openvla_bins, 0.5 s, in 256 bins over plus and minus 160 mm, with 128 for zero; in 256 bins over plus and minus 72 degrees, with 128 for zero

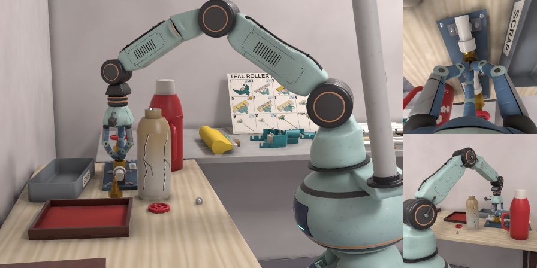R -248 62 1635, 0 98 18, -85 -9 52, 4, tips 0 -10 146, 9 5 146, -8 4 146. Base. Camera 1227, 0 -98 -18

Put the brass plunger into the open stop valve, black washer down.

128 129 128 128 128 128 17 128 122 129 136 132 131 120 133 132 128 128 128
